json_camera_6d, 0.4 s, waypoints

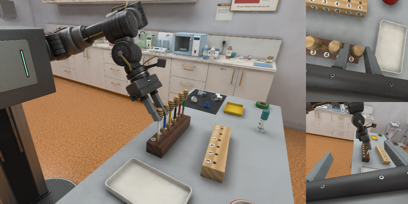R -268 -49 245, 52 -23 82, 82 -15 -55, 110. L 20 39 547, 47 88 5, -53 33 -78, 31. Camera 1265, 3 -91 -42
{"right": {"position": [-0.268, -0.049, 0.245], "rotation": [-0.251, -0.962, -0.110, 0.818, -0.150, -0.555], "gripper": 0.110}, "left": {"position": [0.020, 0.039, 0.547], "rotation": [0.702, -0.343, -0.624, -0.533, 0.327, -0.780], "gripper": 0.031}}

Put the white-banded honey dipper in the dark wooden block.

{"right": {"position": [-0.268, -0.049, 0.244], "rotation": [-0.251, -0.962, -0.109, 0.818, -0.151, -0.555], "gripper": 0.110}, "left": {"position": [0.021, 0.026, 0.542], "rotation": [0.704, -0.342, -0.623, -0.533, 0.326, -0.781], "gripper": 0.039}}
